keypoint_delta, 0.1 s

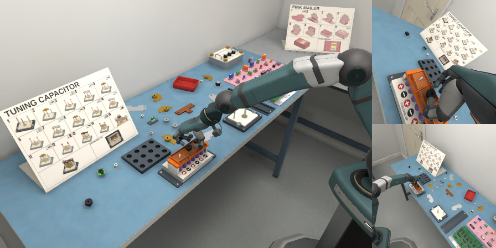R 31 708 796, 0 100 0, -96 0 28, 17, tips 17 24 106, 17 69 108, 7 43 74. Base. Camera 797, 2 60 80, 100 -3 0

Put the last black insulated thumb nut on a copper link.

R500481500496501501504501499t500500500i500499500m500501500 B500500500
